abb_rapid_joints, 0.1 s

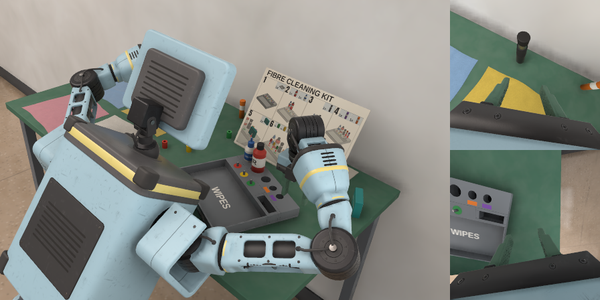R joints 154 63 -81 115 -63 114 -126, 412 -315 151, 1 0 -100, 8 -100 0, 52. L joints 143 56 -89 81 72 -77 41, 694 440 116, 59 16 -79, 26 -97 0, 63. Torso joints 250. Base. Camera -420 -804 920, 61 56 -56, 70 -71 6
T_ROB_R: MoveAbsJ [153.9,63.2,-81.0,115.1,-63.3,113.8,-126.3], vmax, fine, tool0;
T_ROB_R: g_MoveTo 51.9;
T_ROB_L: MoveAbsJ [142.6,55.8,-89.1,81.0,72.5,-76.6,40.6], vmax, fine, tool0;
T_ROB_L: g_MoveTo 63.3;
Set_torso [250.0];
Set_base [0.0,0.0,0.0];

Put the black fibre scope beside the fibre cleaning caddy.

T_ROB_L: MoveAbsJ [139.7,53.0,-89.0,73.0,70.2,-71.7,38.8], vmax, fine, tool0;
